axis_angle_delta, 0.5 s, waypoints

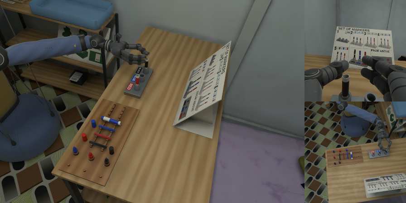R 902 189 149, 100 -3 -3, -3 -100 1, 27, tips 0 -26 176, 15 24 178, -15 24 178. Base. Camera 1150 -722 886, -12 64 -76, 96 28 8

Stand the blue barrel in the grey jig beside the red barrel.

position: -0.7 -9.2 1.3; rotation: 0.11 0.99 -0.02 21.4; gripper: 2.7; thumb: 0.0 0.1 0.0; index: 0.0 0.0 0.0; middle: 0.0 0.0 0.0
base: 0.0 0.0 0.0
